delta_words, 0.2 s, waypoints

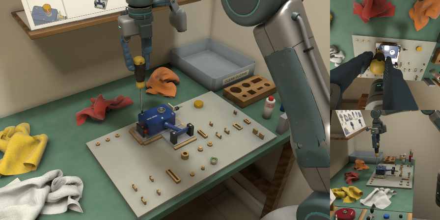R -60 439 801, 3 100 -2, 92 -2 39, 31. Base. Camera 695, 0 60 80, 100 0 0

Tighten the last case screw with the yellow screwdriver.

R down 4 cw 1 close 10 B500500500
